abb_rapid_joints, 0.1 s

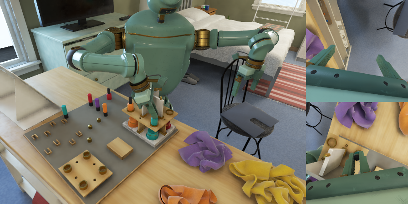R joints 106 29 -79 82 -109 96 -55, 605 -72 159, 7 40 -91, 98 -17 0, 13. L joints 133 67 -104 110 145 -120 106, 477 344 174, 0 0 -100, -38 92 0, 110. Torso joints 200. Camera 1190 -161 634, -81 11 -58, 10 99 5
T_ROB_R: MoveAbsJ [106.5,28.7,-79.0,82.2,-108.6,95.8,-55.2], vmax, fine, tool0;
T_ROB_R: g_MoveTo 13.0;
T_ROB_L: MoveAbsJ [132.7,66.5,-104.2,109.7,144.9,-119.9,106.2], vmax, fine, tool0;
T_ROB_L: g_MoveTo 110.0;
Set_torso [199.7];

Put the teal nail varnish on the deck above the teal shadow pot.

T_ROB_R: MoveAbsJ [106.4,28.7,-79.0,82.3,-108.8,95.7,-54.6], vmax, fine, tool0;
T_ROB_R: g_MoveTo 30.0;
